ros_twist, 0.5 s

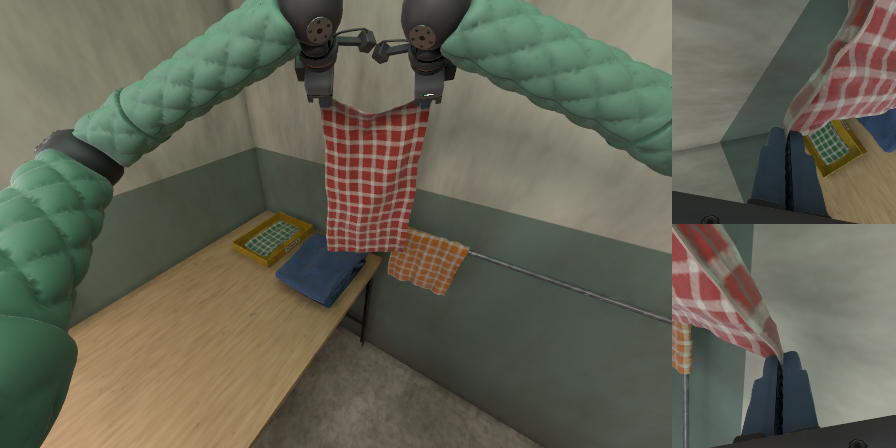R 761 -97 734, 74 -20 -64, 66 4 75, 2. L 746 123 733, 74 5 -67, -67 -4 -74, 2. Base. Head 8 35. Camera 153 17 821, 81 11 -58, 14 -99 0

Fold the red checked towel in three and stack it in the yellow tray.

right_twist: {linear: {x: 0.003, y: -0.006, z: -0.002}, angular: {x: 0.01, y: 0.00, z: 0.00}}
right_gripper: {position: 0.005}
left_twist: {linear: {x: 0.003, y: -0.006, z: -0.001}, angular: {x: 0.00, y: 0.00, z: 0.00}}
left_gripper: {position: 0.000}
cmd_vel: {linear: {x: 0.053, y: 0.012}, angular: {z: 0.225}}
head: {pan: 0.00, tilt: 0.00}
